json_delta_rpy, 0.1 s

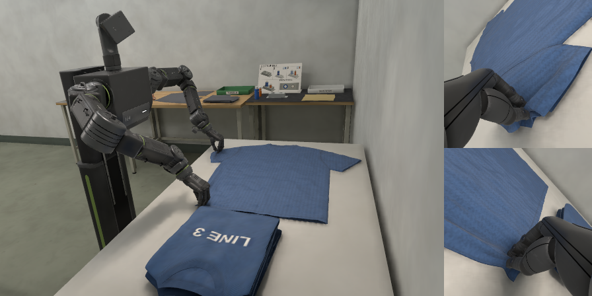R 460 -158 14, 0 0 -100, 100 0 0, 0, tips 13 30 105, 18 41 105, 5 41 105, -11 38 102, -23 40 92. L 333 345 14, 0 0 -100, -100 -1 0, 0, tips 13 -31 106, 18 -42 105, 7 -42 106, -10 -38 103, -23 -40 92. Base. Camera 900 -1058 583, -34 88 -34, 94 33 -8

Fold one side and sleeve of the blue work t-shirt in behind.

{"right": {"position": {"x": -0.5, "y": 0.2, "z": 1.8}}, "left": {"position": {"x": 0.0, "y": -0.4, "z": 6.7}, "rotation": {"roll": 0.1, "pitch": 0.1, "yaw": -0.5}}}
